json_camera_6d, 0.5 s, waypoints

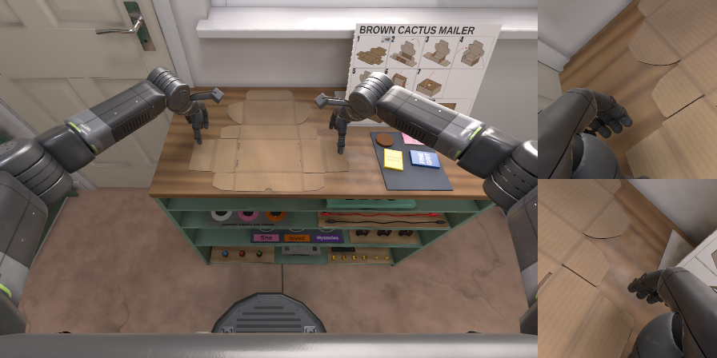R 204 -125 742, 0 68 74, 0 -74 68, 96, tips 15 -12 123, 21 106 124, 4 106 126, -13 107 122, -28 105 102. L -207 -144 759, 0 68 73, 0 73 -68, 60, tips 15 -9 125, 21 -84 125, 4 -84 125, -12 -85 122, -28 -87 109. Base. Head 0 55. Camera 1399, 0 -55 -83
{"right": {"position": [0.204, -0.125, 0.742], "rotation": [-1.000, -0.005, 0.001, 0.004, -0.737, 0.676], "gripper": 0.096, "thumb": [0.015, -0.012, 0.123], "index": [0.021, 0.106, 0.124], "middle": [0.004, 0.106, 0.126], "ring": [-0.013, 0.107, 0.122], "little": [-0.028, 0.105, 0.102]}, "left": {"position": [-0.207, -0.144, 0.759], "rotation": [1.000, 0.006, 0.000, -0.004, 0.734, -0.679], "gripper": 0.060, "thumb": [0.015, -0.009, 0.125], "index": [0.021, -0.084, 0.125], "middle": [0.004, -0.084, 0.125], "ring": [-0.012, -0.085, 0.122], "little": [-0.028, -0.087, 0.109]}, "base": [0.000, 0.000, 0.000], "head": [-0.001, 0.960]}

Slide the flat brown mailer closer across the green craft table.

{"right": {"position": [0.205, -0.112, 0.759], "rotation": [-1.000, -0.006, 0.000, 0.004, -0.737, 0.676], "gripper": 0.096, "thumb": [0.015, -0.012, 0.123], "index": [0.021, 0.105, 0.124], "middle": [0.004, 0.107, 0.126], "ring": [-0.013, 0.108, 0.121], "little": [-0.028, 0.105, 0.103]}, "left": {"position": [-0.206, -0.131, 0.775], "rotation": [1.000, 0.005, 0.000, -0.004, 0.734, -0.679], "gripper": 0.060, "thumb": [0.015, -0.009, 0.125], "index": [0.021, -0.084, 0.125], "middle": [0.004, -0.085, 0.125], "ring": [-0.013, -0.085, 0.122], "little": [-0.028, -0.088, 0.109]}, "base": [0.000, 0.000, 0.000], "head": [-0.001, 0.960]}
